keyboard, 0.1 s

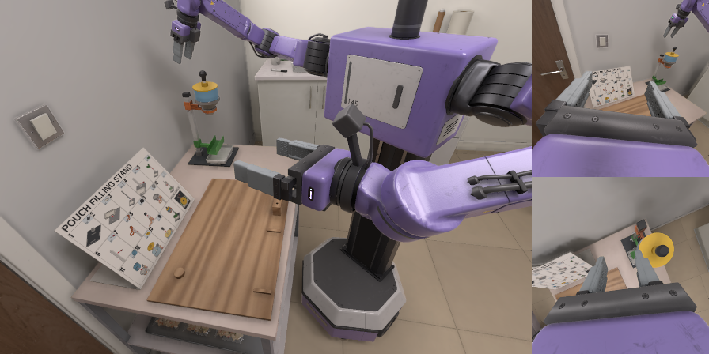R -315 206 992, -41 89 20, 42 -1 91, 50. L -16 222 329, -80 7 60, 60 14 79, 94. Base. Camera 710, -4 62 79, 100 6 0

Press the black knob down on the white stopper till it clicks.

esc
